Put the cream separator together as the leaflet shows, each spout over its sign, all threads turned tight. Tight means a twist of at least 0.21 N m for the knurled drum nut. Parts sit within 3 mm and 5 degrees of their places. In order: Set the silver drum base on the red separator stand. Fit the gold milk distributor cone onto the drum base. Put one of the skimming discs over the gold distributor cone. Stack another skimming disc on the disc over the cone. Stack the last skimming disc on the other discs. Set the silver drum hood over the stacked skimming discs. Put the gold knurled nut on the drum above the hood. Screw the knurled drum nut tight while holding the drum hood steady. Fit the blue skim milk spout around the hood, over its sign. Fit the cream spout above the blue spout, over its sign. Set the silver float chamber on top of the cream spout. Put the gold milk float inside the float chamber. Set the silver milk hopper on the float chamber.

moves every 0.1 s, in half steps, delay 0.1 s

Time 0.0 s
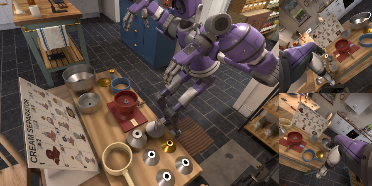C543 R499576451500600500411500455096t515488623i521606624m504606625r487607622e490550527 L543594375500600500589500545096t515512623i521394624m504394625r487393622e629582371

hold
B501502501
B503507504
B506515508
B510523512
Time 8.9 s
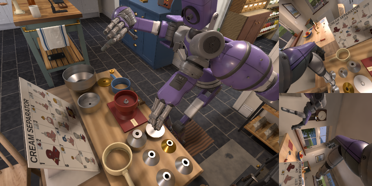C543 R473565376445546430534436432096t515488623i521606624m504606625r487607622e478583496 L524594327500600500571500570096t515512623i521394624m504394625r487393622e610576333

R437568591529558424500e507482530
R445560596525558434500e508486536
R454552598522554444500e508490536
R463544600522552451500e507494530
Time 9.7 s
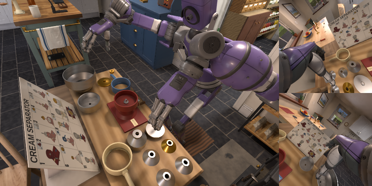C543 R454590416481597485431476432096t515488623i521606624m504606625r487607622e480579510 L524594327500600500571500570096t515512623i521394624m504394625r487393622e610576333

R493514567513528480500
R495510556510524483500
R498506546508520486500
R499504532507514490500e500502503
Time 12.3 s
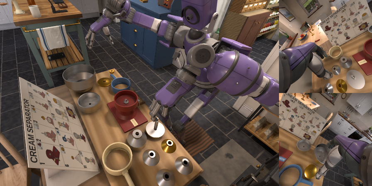C543 R453594436500600500412500453096t515488623i521606624m504606625r487607622e482580515 L525608338500600499578500562056t515489624i524420626m506417625r490460566e614582332

L504548538501510498500t500490500i500506500m500512500
L503548540501510498500t500491500i500505500m500505500e506506499
L502550541500512500500t500497500m500504500
L504548538500512500500t500497500
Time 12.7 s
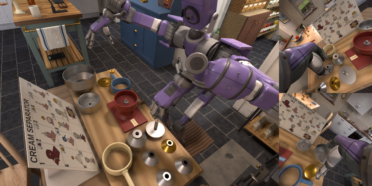C543 R453594436500600500412500453096t515488623i521606624m504606625r487607622e482579515 L525618346500600500583500556032t515477624i524430626m506430625r490460566e615585332

L503554532500510500500t500495499i500504499m500505499r500500499
L502554524500508500500t500498500i500501500m501501500
L502546514
L501536506i500498500
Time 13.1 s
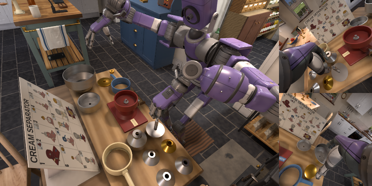C543 R453594436500600500412500453096t515488623i521606624m504606625r487607622e482579515 L526629353500600499587500550024t515473624i524434625m506433625r490460566e615588332

L502520501t500501500r500500501
L500506500
hold
hold
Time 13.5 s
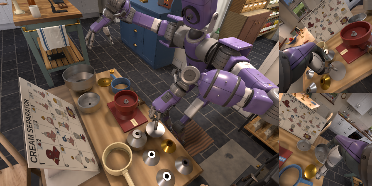C543 R453594436500600500412500453096t515488623i521606624m504606625r487607622e482579515 L526634353500600500587500549027t515474624i524432625m507432625r490460566e616590332

L500514500
L500530500
L500540500
L500538500
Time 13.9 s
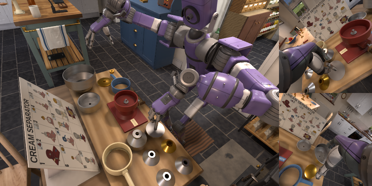C543 R453594436500600500412500453096t515488623i521606624m504606625r487607622e482579515 L526637354500600500587500549027t515474624i524432625m507432625r490460566e616591332

L500532500
L500522500t500497500i500502500m500503500
L500514500t500495500i500504500m500505500
Li500504500m500505500
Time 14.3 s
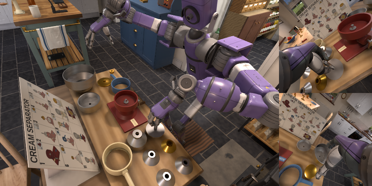C543 R453594436500600500412500453096t515488623i521606624m504606625r487607622e482579515 L526643354500600500587500549025t515473624i524433625m507433625r490460566e616593331

L500502500t500496500i500504500m500505500
Lt500496500i500504500m500505500
Li500504500m500505500
Lt500496500i500505500m500506500
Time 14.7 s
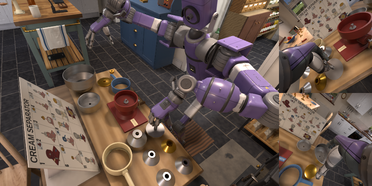C543 R453594436500600500412500453096t515488623i521606624m504606625r487607622e482579515 L526644354500600500587500549014t515468624i524438625m507440625r490460566e616594331

Lt500496500i500505500m500503500
Lt500501500i500505500m499500499
Lt500497499i499501500m499503499r500500499
Lt501492498i499502499m499505498r500500498
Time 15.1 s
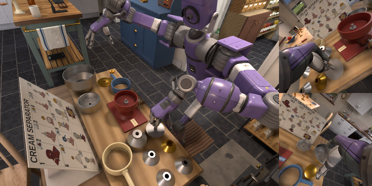C543 R453594436500600500412500453096t515488623i521606624m504606625r487607622e482579515 L526644354500600500587500549011t515467625i524442626m506442626r490460566e616594331

Lt501489497i499502498m500506498r500500497
Li499504498r500500497
Li499505498r500500497
Lr500500497
Lr500500497
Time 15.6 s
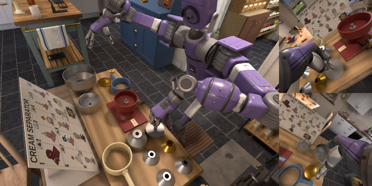C543 R453594436500600500412500453096t515488623i521606624m504606625r487607622e482579515 L526644354500600500587500549008t515465624i524441625m506443625r490459563e616594331

L500498500
L500490500t500491497r500500497
L500468500
L497440500e501472498
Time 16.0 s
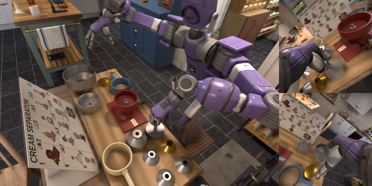C543 R453594436500600500412500453096t515488623i521606624m504606625r487607622e482579515 L526643354500600500587500549008t516465624i524441625m506443625r490459560e616594331

L491412506500504500500m500505498r500499498
L481398516500508500500t500489497i499506498m500506498
L464400528500512500500t500488496i499507498
L447414540500518500500t500487496r500499499
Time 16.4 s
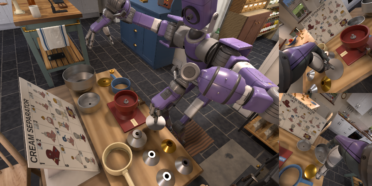C543 R453594436500600500412500453096t515488623i521606624m504606625r487607622e482579515 L524627355500600500588500547008t516465624i524441625m507444625r490459557e613587332

L433432550500524500500e421460509
L422446557500528500500m499507497r499499499e416464512
L416456562500530500500e408468519
L416464562502528501500e409476525
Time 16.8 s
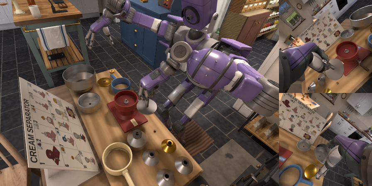C543 R453594436500600500412500453096t515488623i521606624m504606625r487607622e482580515 L511613365500600500595500532007t515465624i524442625m507444626r490458556e598579333

L417468561502528501500e418482526
L424474558502528501500e423486530
L442496544499522502500
L460522530499514502500
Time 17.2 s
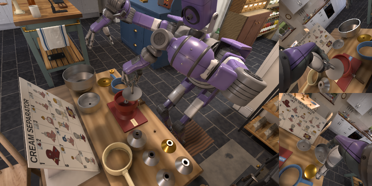C543 R453594436500600500412500453096t515488623i521606624m504606625r487607622e482580515 L494606377501600500599499512007t515465624i524442625m506444626r489457556e580575339

L479540514
L494542505502502501500
L499530502
hold
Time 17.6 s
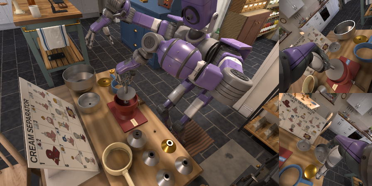C543 R453594436500600500412500453096t515488623i521606624m504606625r487607622e482580515 L489612381500600500600500506007t515465624i524442625m506444626r489457556e574578340

hold
hold
L501506498498500503500
L501514498495500506500
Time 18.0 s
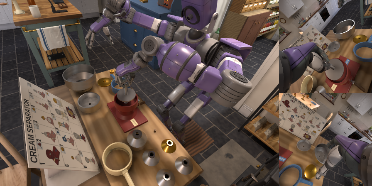C543 R453594436500600500412500453096t515488623i521606624m504606625r487607622e482580515 L489614381500600500600500506007t515465624i524442625m506444626r489457556e574579340

L501522498
L500524500
L500524500
L500518500t499491497i499505498m500504498
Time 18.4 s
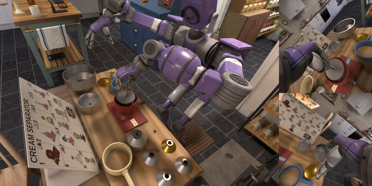C543 R453594436500600500412500453096t515488623i521606624m504606625r487607622e482580515 L489618381497600498600503505007t515465624i524442625m506444626r489457556e575581339

L500512500t500497499i500502499m500501499
Lt500501500i500499500m500499500
Lt500501500i500498500m500499500
Lt500502500i500498500m500498500
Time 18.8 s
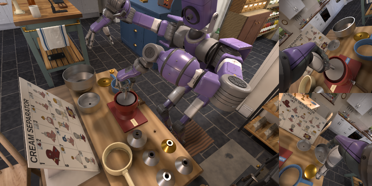C543 R453594436500600500412500453096t515488623i521606624m504606625r487607622e482580515 L489621381497600498600503505009t515466624i525441625m506443626r489457556e575583339

Lt500502500i500498500m500498500
Lt500505500i500495500m500492500r500501502
Li499495500m500492500r500501505
Lr500501506
Lr501501505
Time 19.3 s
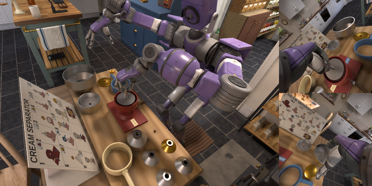C543 R453594436500600500412500453096t515488623i521606624m504606625r487607622e482580515 L489621381497600498600503505020t515471624i524436625m506436626r489458557e575583339

L501482498r501501505e504484501
L501456498t500501500r501501504
L509438492499496502500t500506500i500494500m500494499
L520440483500492500500t500509500i500491500m500492499r500500502
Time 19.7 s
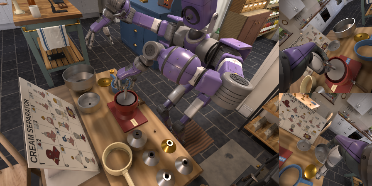C543 R453594436500600500412500453096t515488623i521606624m504606625r487607622e482580515 L489617381497600498600503506023t515472624i523434625m506434626r490460564e576580339

L537464468500486500500
L551494456501482498500m500496500
L562526444501476498500e566514475
L568546439501474498500e576520475
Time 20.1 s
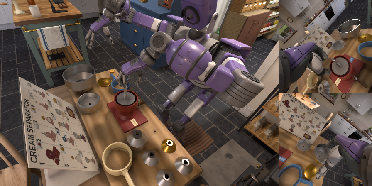C543 R453594436500600500412500453096t515488623i521606624m504606625r487607622e482580515 L496609375497600498599503514039t515480624i524426625m506426625r490460566e582577337

L571556438501472498500e580528477
L572560437501472498500e580530483
L569560437501474498500
L568556439501474498500
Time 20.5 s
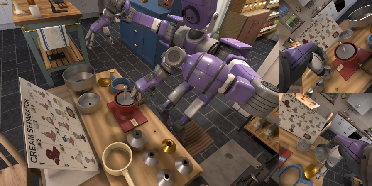C543 R453594436500600500412500453096t515488623i521606624m504606625r487607622e482580515 L510620362498600499594502534040t515481624i524425625m506425625r490460566e599583332

L568556439501474498500
L572558437501472498500
L571558438501472498500
L569558437500472497500
